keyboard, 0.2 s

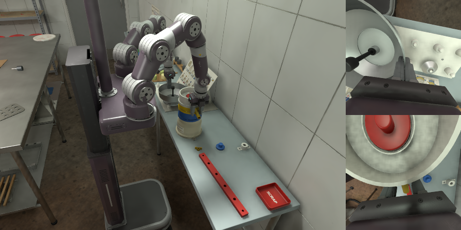R 136 692 989, -5 99 13, 95 1 30, 38. L -18 789 1456, 4 99 -11, -29 12 95, 5. Base. Camera 1688, 1 58 81, 100 -1 0

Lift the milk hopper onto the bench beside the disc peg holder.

R> f5 w2 L> x5
